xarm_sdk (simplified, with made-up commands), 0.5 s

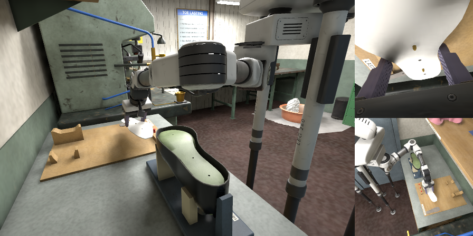R 698 -124 79, 26 -41 -87, 86 51 2, 64. Base. Camera 527 656 366, -2 -94 -34, -100 4 -3
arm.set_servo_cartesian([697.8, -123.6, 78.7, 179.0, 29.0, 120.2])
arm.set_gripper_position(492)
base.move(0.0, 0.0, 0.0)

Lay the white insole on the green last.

arm.set_servo_cartesian([661.7, -39.6, 140.3, 179.2, 29.0, 155.9])
arm.set_gripper_position(415)
base.move(-0.1, 0.0, 0.0)
